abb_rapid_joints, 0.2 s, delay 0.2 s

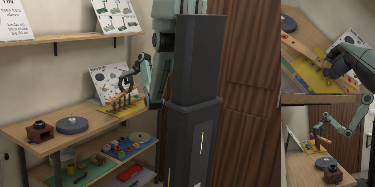R joints 26 20 112 30 -106 -38, 589 -125 977, -1 0 -100, 88 47 -1, 28, tips 20 33 148, 30 80 150, 8 80 150, -13 51 67. Torso joints 660. Base. Camera -822 855 1504, 75 -59 -30, -61 -79 2
MoveAbsJ [25.8,20.4,111.8,29.9,-106.1,-38.4], vmax, fine, tool0;
g_MoveTo 27.7;
Set_thumb [19.6,33.3,148.4];
Set_index [30.3,80.2,149.6];
Set_middle [7.9,80.0,149.6];
Set_ring [-13.4,51.4,67.3];
Set_torso [659.7];
Set_base [0.0,0.0,0.0];

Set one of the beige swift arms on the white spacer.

MoveAbsJ [15.4,18.0,115.5,30.0,-106.5,-35.8], vmax, fine, tool0;
g_MoveTo 13.0;
Set_thumb [22.7,66.8,136.4];
Set_index [28.5,64.1,144.7];
Set_middle [7.1,62.7,142.8];
Set_ring [-13.4,50.6,67.8];
Set_base [-0.1,0.0,0.0];
